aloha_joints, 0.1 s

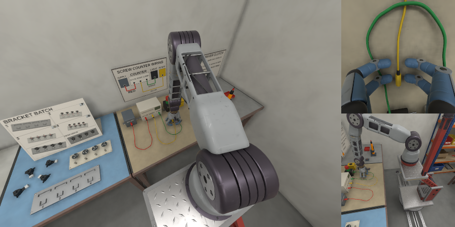R joints 14 67 103 1 10 -93, 684 -122 -3, 0 0 -100, 21 98 0, 25, tips 19 -20 131, 18 21 131, -18 20 131, -18 -20 130. Torso joints 555. Base. Head -27 49. Camera 188 155 772, 59 -30 -75, -45 -89 0
[0.244, 1.171, 1.796, 0.013, 0.177, -1.618, 0.20, 0.019, -0.020, 0.131, 0.018, 0.021, 0.131, -0.018, 0.020, 0.131, -0.018, -0.020, 0.130, 0.555, 0.000, 0.000, 0.000, -0.469, 0.852]

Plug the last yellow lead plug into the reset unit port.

[0.244, 1.174, 1.795, 0.014, 0.175, -1.618, 0.18, 0.019, -0.019, 0.131, 0.018, 0.019, 0.131, -0.018, 0.018, 0.131, -0.018, -0.019, 0.131, 0.555, 0.000, 0.000, 0.000, -0.468, 0.852]
